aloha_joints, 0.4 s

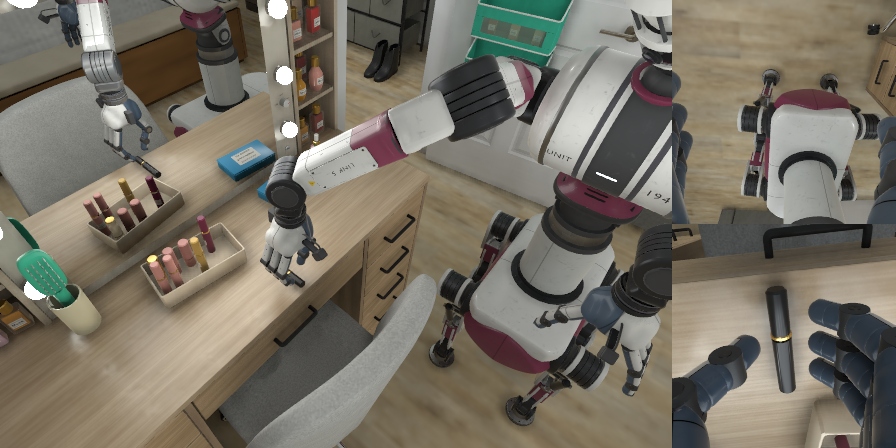R joints 132 -11 -45 88 -122 53 124, 622 -415 57, 5 -4 -100, 100 -2 5, 33, tips 0 -26 145, 23 25 147, 0 25 147, -23 25 147. L joints 141 31 59 125 110 65 -9, 458 112 129, 0 0 -100, 0 -100 0, 126, tips 0 76 145, 23 -74 147, 0 -74 147, -23 -74 147. Torso joints 129. Camera 964 9 778, -51 -44 -74, -66 75 0
[2.466, 0.539, 1.022, 2.174, 1.916, 1.133, -0.159, 1.00, 0.000, 0.076, 0.145, 0.023, -0.074, 0.147, 0.000, -0.074, 0.147, -0.023, -0.074, 0.147, 2.312, -0.193, -0.780, 1.537, -2.130, 0.917, 2.172, 0.26, 0.000, -0.026, 0.145, 0.023, 0.025, 0.147, 0.000, 0.025, 0.147, -0.023, 0.025, 0.147, 0.129]

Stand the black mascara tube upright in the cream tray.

[2.466, 0.539, 1.022, 2.174, 1.916, 1.133, -0.159, 1.00, 0.000, 0.076, 0.145, 0.023, -0.074, 0.147, 0.000, -0.074, 0.147, -0.023, -0.074, 0.147, 2.304, -0.200, -0.789, 1.529, -2.145, 0.919, 2.170, 0.26, 0.000, -0.026, 0.145, 0.023, 0.025, 0.147, 0.000, 0.025, 0.147, -0.023, 0.025, 0.147, 0.129]
